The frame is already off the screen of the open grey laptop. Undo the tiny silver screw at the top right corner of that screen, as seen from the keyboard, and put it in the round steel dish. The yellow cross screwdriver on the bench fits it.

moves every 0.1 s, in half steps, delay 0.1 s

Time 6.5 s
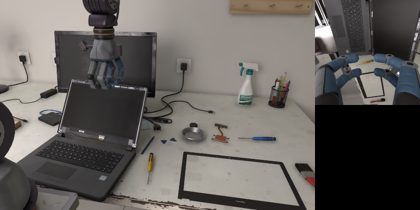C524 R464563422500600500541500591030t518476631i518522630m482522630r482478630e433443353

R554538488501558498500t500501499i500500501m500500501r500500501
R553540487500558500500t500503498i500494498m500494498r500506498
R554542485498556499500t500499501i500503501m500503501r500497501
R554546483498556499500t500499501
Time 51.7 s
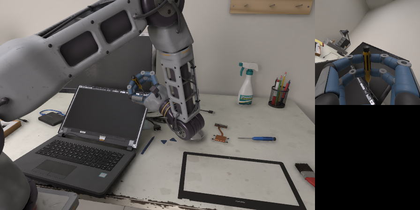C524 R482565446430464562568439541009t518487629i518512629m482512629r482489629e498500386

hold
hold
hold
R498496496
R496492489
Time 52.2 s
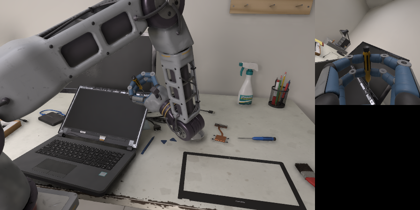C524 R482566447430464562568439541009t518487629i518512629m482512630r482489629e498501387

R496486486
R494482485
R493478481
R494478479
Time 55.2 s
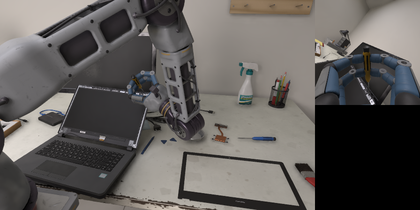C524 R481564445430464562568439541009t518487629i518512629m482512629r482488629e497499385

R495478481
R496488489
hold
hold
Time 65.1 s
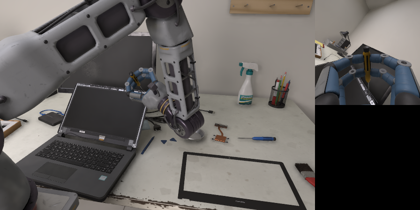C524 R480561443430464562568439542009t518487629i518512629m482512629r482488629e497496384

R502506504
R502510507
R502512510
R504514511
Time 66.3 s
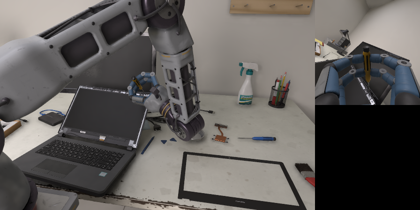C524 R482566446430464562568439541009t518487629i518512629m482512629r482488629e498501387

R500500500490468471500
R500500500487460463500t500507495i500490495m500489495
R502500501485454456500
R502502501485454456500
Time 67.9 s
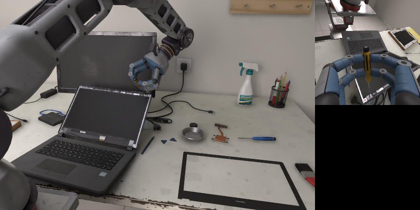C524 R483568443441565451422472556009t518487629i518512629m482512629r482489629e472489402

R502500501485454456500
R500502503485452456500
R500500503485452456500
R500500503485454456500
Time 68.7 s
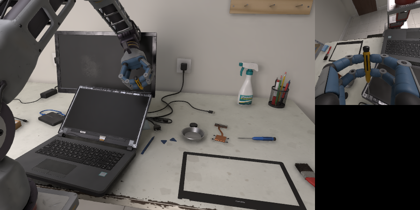C524 R485568443528561426407535494009t518487629i518512629m482512629r482488629e445483410

R500500503485454456500
R499502502485452456500
R499500502485452456500
R499500502485454456500
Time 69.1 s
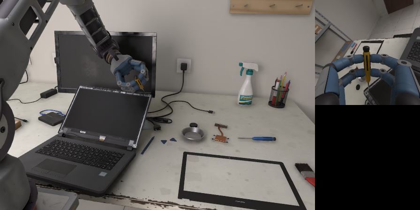C524 R486567443567538437430559461009t518487629i518512629m482512629r482488629e434482412

R499502502485454456500
R499502502485454456500
R499502502485454456500
R499502502485454456500
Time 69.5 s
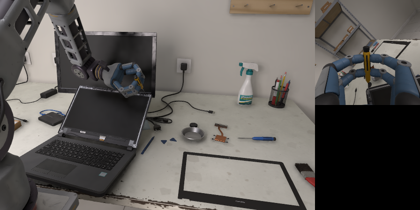C524 R487566444592508461467570437009t518487629i518512629m482512629r482488629e426484414

R499502502485454456500
R499502502484454457500
R500504503486462464500t500508494m500490496
R500502503491472474500
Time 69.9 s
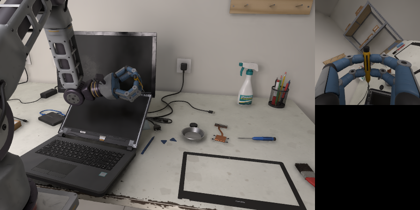C524 R487565445597476494512566426009t518487629i518512629m482512629r482488629e425491418

R499502502496484486500
R500502500498494493500
hold
hold
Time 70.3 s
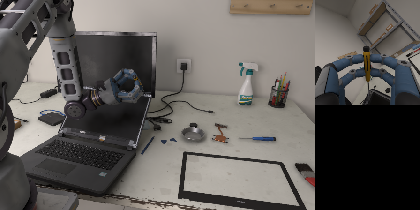C524 R486565446593464507529561426009t518487628i518512629m482512629r482488629e426495421

hold
R500496497
R498490493
R497484487
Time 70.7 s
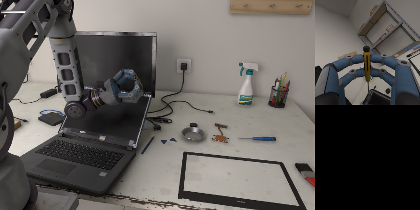C524 R486565445593464507530560426009t518487628i518512629m482512629r482488629e426495421

R496480483
R494478482
R494478482502504501500
R496484486505516512500
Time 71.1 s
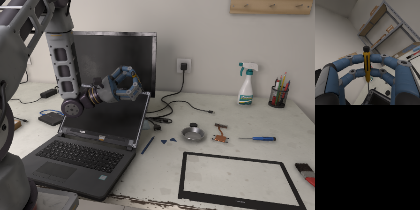C524 R485561442593464508530560426009t518487628i518512629m482512629r482488629e426491418

R499492492509530526500
R500496497515546544500
R503498500519560558500
R502498501521568562500
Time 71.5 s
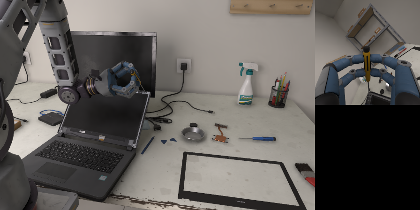C524 R485559439597482486502568427009t518487628i518512629m482512629r482488629e423483413

R502500501521568565500
R501500498521568565500
R503500497521568565500
R501502498521568565500
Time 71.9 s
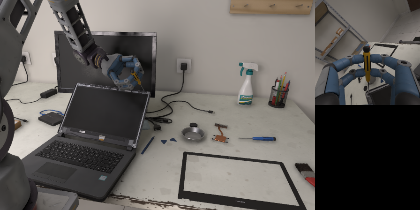C524 R485560438576530442439564453009t518487628i518512629m482512629r482488629e430476407

R501502498523568563500
R501502498523568563500
R501502496520568564500
R501502496518570565500
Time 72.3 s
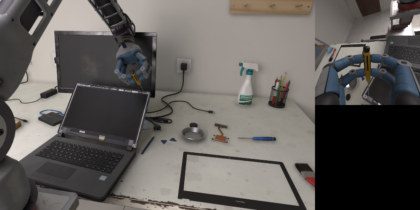C524 R483562438519565426405530501009t518487628i518512629m482512629r482488629e446477405

R501504496520570566500
R501502496521570565500
R500504494520568564500
R498504496518568565500
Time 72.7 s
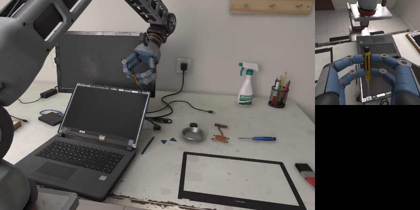C524 R481562438453569444415481548009t518487628i518512629m482512629r482488629e466481399

R498502496520570566500
R498504496520570566500t500507496m500489495
R497502495520570566500
R497504495517568567500
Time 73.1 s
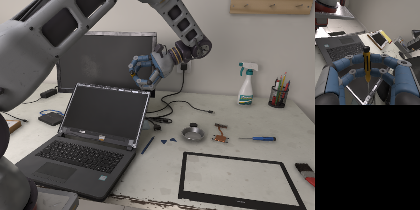C524 R480561439409540489465441573009t518487628i518512629m482512629r482488629e482484390

R497504495519568568500
R496504499520568566500
R496500499520566564500
R498502499514554551500
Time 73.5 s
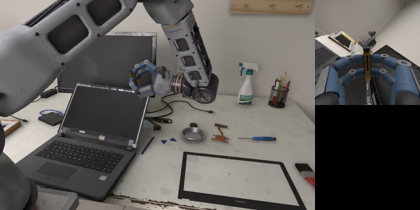C524 R479560440408492539533430563009t518487628i518512629m482512629r482488629e493489382

R501502498512540536500
R500502503507522519500
R500506506
hold
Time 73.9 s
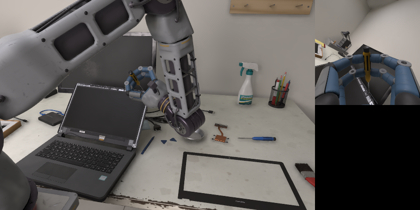C524 R480560441430464562568439541009t518487628i518512629m482512629r482488629e496494383

hold
hold
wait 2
R502502501
R503504503
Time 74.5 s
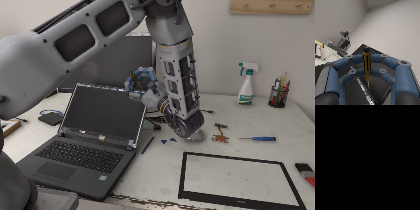C524 R480560442430464562568439541009t518487628i518512629m482512629r482488629e497494383

R502506504
R502504504
R502504504
R502504504
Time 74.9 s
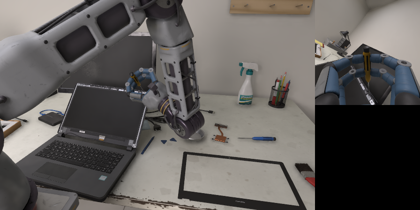C524 R480561442430464562568439541009t518487628i518512629m482512629r482488629e497495384

R500506506
R502508507
R502512510
R504514511
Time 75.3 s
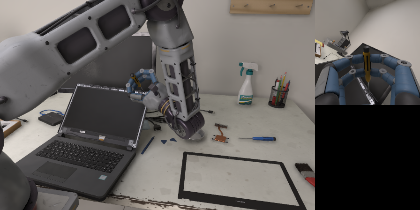C524 R481563444430464562568439541009t518487628i518512629m482512629r482488629e497497384

R504516511m500488494
R504514511
R502512510499500502500
hold
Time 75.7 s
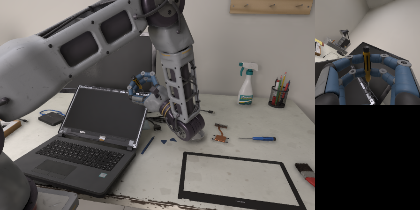C524 R482565446430464562568439541009t518487628i518512629m482512629r482489629e498500386

hold
hold
R502502501496490492500
R502502501494480482500
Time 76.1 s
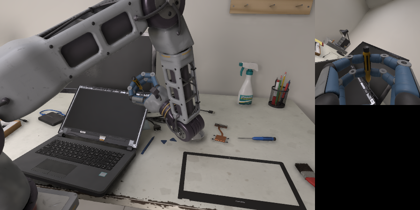C524 R482566446430464562568439542009t518487628i518512629m482512629r482489629e498501386

R502500501490468471500
R502500501485460462500
R502500501485454456500
R502500501485454456500
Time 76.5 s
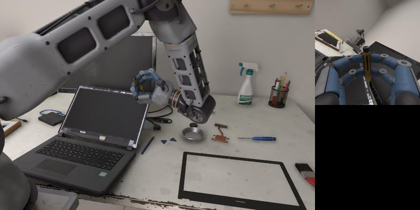C524 R482566446411487544540431560009t518487628i518512629m482512629r482489629e496497386

R502502501485454456500
R502500501485454456500
R503500503485454456500
R503500503485454456500
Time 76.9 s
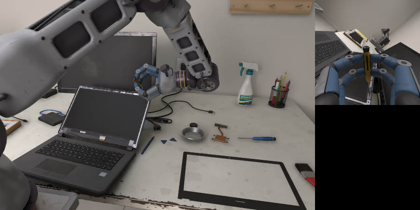C524 R482567445403520512496432573009t518487628i518512629m482512629r482489629e491493389

R502500501485452456500
R500500503484452457500
R500500503485454456500
R500500503485454456500
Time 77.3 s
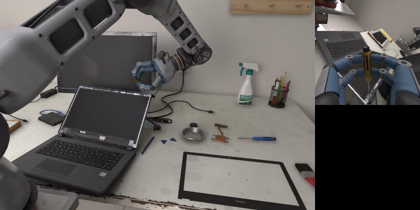C524 R482568444415548477452448571009t518487628i518512629m482512629r482489629e483491395

R502500501485454456500
R502502504485454456500
R500498503485454456500
R500498503485454456500
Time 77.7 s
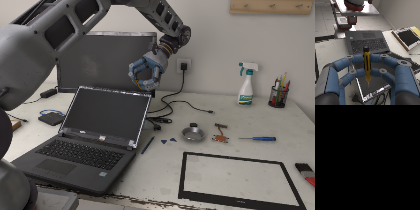C524 R483568443446566448419475553009t518487628i518512629m482512629r482489629e472489402

R500500503485452456500
R500500503483452455500
R500500503483454455500
R499500502485454456500
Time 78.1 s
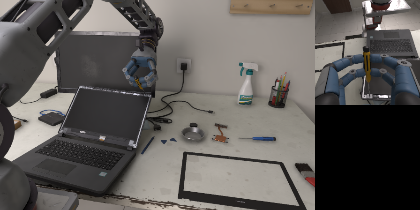C524 R484568443488570429403508524009t518487629i518512629m482512629r482489629e459487408

R499500504485454456500
R500500503485452456500
R499502502485452456500
R499500502486454454500
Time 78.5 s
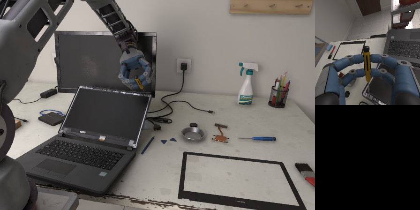C524 R486567443533559426408538489009t518487629i518512629m482512629r482489629e445484410

R497500503486454454500
R497500503485454456500
R497500503485454456500
R499502502485452456500
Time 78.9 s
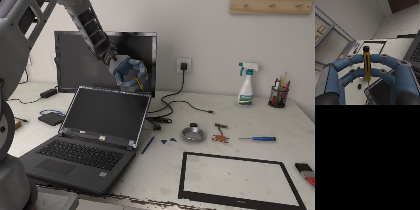C524 R486566444571535439433561458009t518487629i518512629m482512629r482489629e434482412

R499502502485452456500
R499502502485454456500
R499502502485454456500
R499502502485452456500
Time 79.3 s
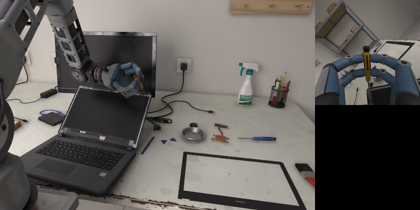C524 R486566445594503465473570434009t518487629i518512629m482512629r482489629e426484414

R499504502485452456500
R499504502486456457500
R499504502490464465500
R499502502492472475500
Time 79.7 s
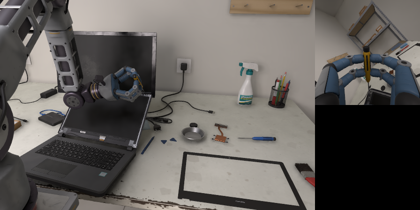C524 R486565445596472497516565425009t518487629i518512629m482512629r482488629e424491418

R499502502494484485500
hold
hold
hold
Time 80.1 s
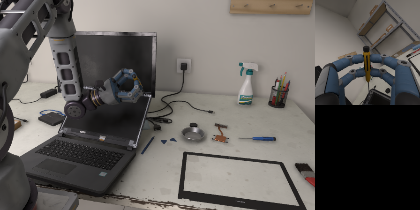C524 R486565446593464507529560426009t518487629i518512629m482512629r482489629e426495421

hold
R500496497
R499490492
R496484486
R494480485
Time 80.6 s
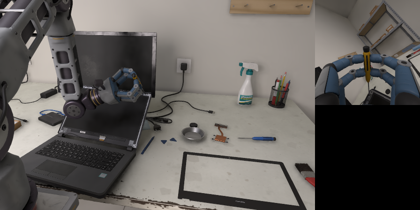C524 R486563445593464507529560426009t518487629i518512629m482512629r482489629e426494420

R494478482
R495478481502502501500
R496484486505514512500
R498492493509530526500
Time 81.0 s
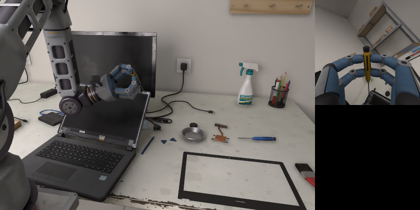C524 R485559441594465506527561426009t518487628i518512629m482512629r482489629e425489417

R500496500515548544500
R503498500519560558500
R503498500523566563500
R503498500521568565500
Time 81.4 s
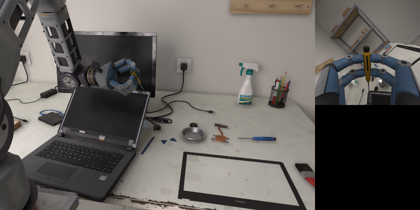C524 R485559439595500468478571433009t518487628i518512629m482512629r482489629e423480411

R503498500521568565500
R503500500521568565500
R503502500521568565500
R503502497521568565500
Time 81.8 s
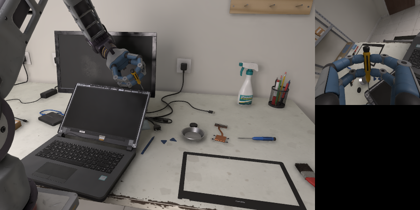C524 R484561438558546432421554469009t518487628i518512629m482512629r482489629e433476406

R503502497520568564500
R503502497520568564500
R502502494520570564500
R502502494520570564500
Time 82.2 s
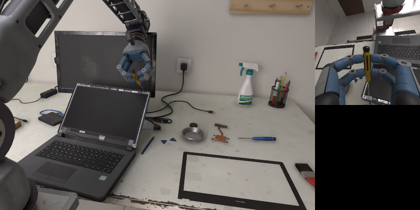C524 R483561438494570429403512520009t518487628i518512629m482512629r482489629e451478404

R501504496521570565500
R500504494520570566500
R500502494518568565500
R500504494518568565500
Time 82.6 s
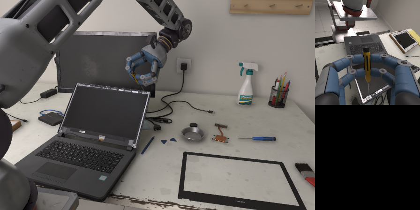C524 R481561439432561459430464561009t518487628i518512629m482512629r482489629e470482397

R498506493520570566500
R497506495520570566500
R495504496520568566500
R495504496520568566500
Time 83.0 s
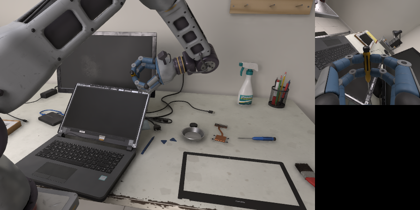C524 R480561440403523509490433573009t518487628i518512629m482512629r482489629e485485387

R495504496520568566500
R497502497518566565500
R498502499514554551500
R498502499512540536500
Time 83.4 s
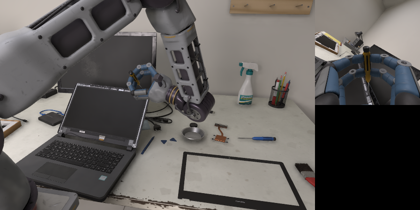C524 R480560440419475553554434552009t518487628i518512629m482512629r482489629e495491382

R499502502506522521500
R500506506
hold
hold
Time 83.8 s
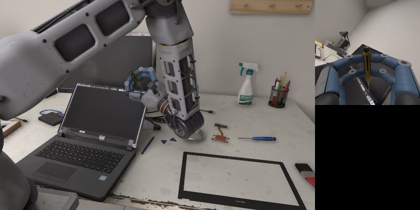C524 R480560441431464562569440541009t518487628i518512629m482512629r482489629e497494383

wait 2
R499500502
R499502504
hold
R502504504
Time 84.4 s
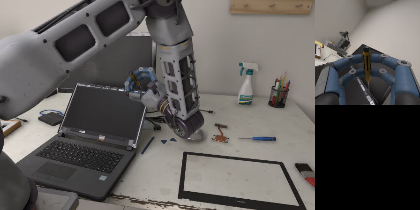C524 R480560442431464562568440541009t518487628i518512629m482512629r482489629e497495383

R502504504
R500506506
R502504504
R502506504
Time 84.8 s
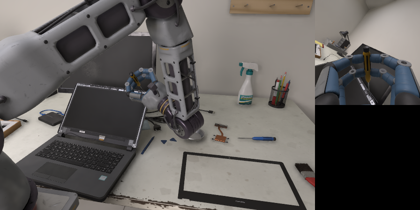C524 R480561443431464562568440541009t518487628i518512629m482512629r482489629e497496384

R502508507
R504512511
R504514511
R504514511
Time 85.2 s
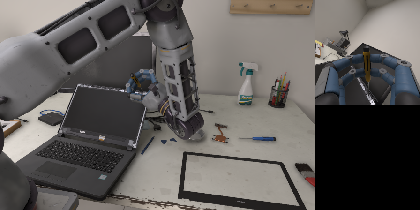C524 R481563444431464562568440541009t518487628i518512629m482512629r482488629e497497385

R504512511
R502512510
R502508507
hold
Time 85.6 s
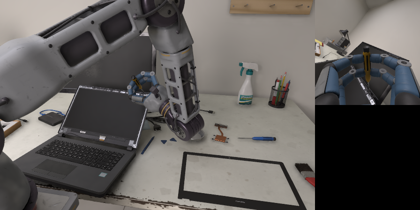C524 R481565446431464562568440541009t518487628i518512629m482512629r482489629e498500386

hold
hold
R500498494t500506497i500491496r500514491
R499492489
R499486486
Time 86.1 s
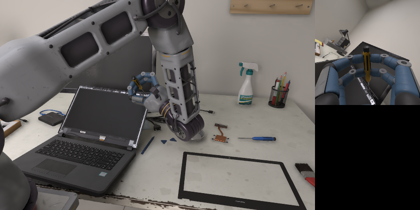C524 R481566446431464562568440541009t518487628i518512629m482512629r482489629e498500386

R496482483
R494478482
R493478481
R496488489
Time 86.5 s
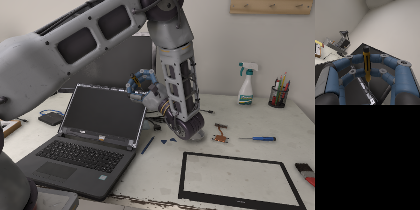C524 R481562443431464562568440541009t518487628i518512629m482512629r482489629e497496384

R500496497
hold
hold
hold
hold
